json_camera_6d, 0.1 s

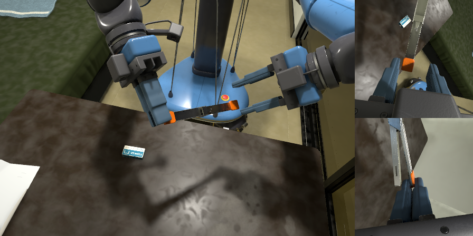R -30 -1 414, 37 93 1, 49 -19 -85, 6. L 130 -42 482, -75 27 60, -29 -95 6, 44. Camera 1335, 2 -60 -80
{"right": {"position": [-0.030, -0.001, 0.414], "rotation": [0.788, -0.321, 0.525, 0.490, -0.188, -0.851], "gripper": 0.006}, "left": {"position": [0.130, -0.042, 0.482], "rotation": [-0.589, 0.133, -0.797, -0.295, -0.954, 0.058], "gripper": 0.044}}

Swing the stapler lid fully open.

{"right": {"position": [-0.032, 0.005, 0.432], "rotation": [0.814, -0.347, 0.466, 0.457, -0.114, -0.882], "gripper": 0.000}, "left": {"position": [0.152, -0.049, 0.465], "rotation": [-0.589, 0.133, -0.797, -0.294, -0.954, 0.059], "gripper": 0.044}}
